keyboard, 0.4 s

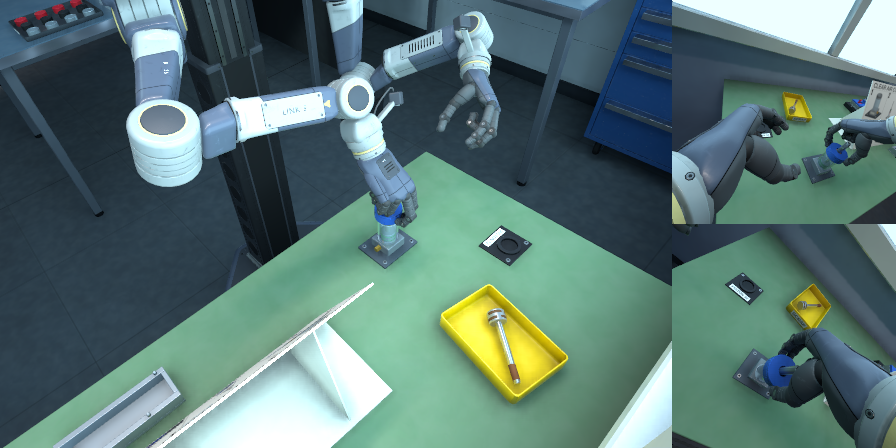R 58 638 626, -11 99 12, 71 16 -69, 47, tips 14 14 124, 24 76 125, 7 76 124, -10 43 56, -22 42 51. L 202 563 754, -62 57 -54, -66 0 75, 58, tips 15 -10 124, 24 -83 125, 7 -83 125, -10 -40 66, -21 -39 60. Base. Camera 751, -5 73 68, 100 7 0

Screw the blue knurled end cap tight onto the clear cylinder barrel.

R> a1 s1 e32 x15 L> d1 x1
